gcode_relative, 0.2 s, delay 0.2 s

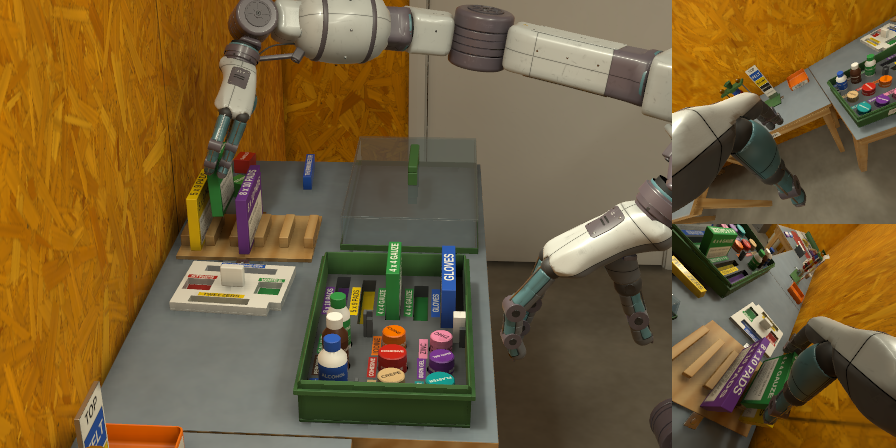R 983 -321 173, 31 -4 -95, 12 99 0, 107, tips 22 -7 154, 29 118 157, 6 121 154. L 544 500 273, 0 0 -100, -100 0 0, 119, tips 21 14 152, 30 -130 154, 6 -130 154. Base. Camera 848 1505 913, -3 -90 -44, -100 5 -2

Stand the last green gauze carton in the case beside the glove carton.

T1 G91 G1 X-26.3 Y26.9 Z19.5 A-0.4 B-0.6 C0.5 S91.3
